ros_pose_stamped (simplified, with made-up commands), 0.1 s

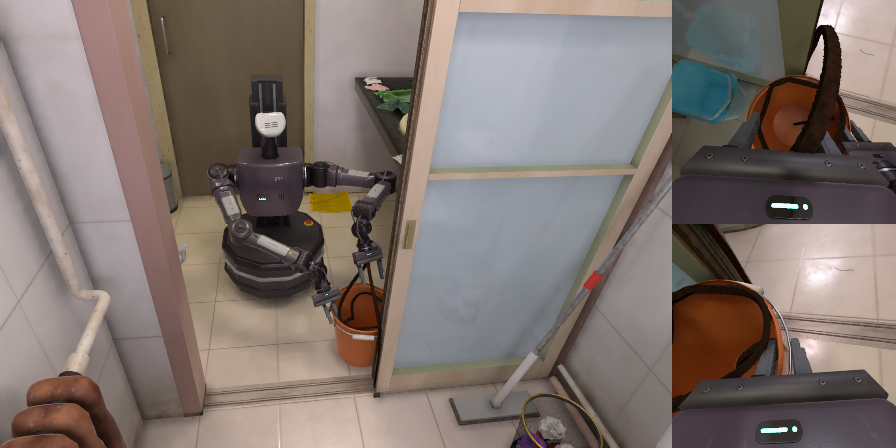R 601 236 241, 65 28 -70, 27 -95 -14, 20. L 554 391 410, 47 20 -86, 22 -97 -10, 68. Camera 1818 22 1556, -82 13 -56, 13 99 4
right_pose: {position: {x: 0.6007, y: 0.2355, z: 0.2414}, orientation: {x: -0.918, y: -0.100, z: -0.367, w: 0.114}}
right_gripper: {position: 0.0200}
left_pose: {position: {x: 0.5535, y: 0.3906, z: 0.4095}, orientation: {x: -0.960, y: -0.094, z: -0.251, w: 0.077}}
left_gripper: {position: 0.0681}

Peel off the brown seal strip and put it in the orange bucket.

right_pose: {position: {x: 0.6006, y: 0.2355, z: 0.2419}, orientation: {x: -0.917, y: -0.100, z: -0.368, w: 0.116}}
right_gripper: {position: 0.0146}
left_pose: {position: {x: 0.5704, y: 0.3876, z: 0.4278}, orientation: {x: -0.963, y: -0.065, z: -0.231, w: 0.123}}
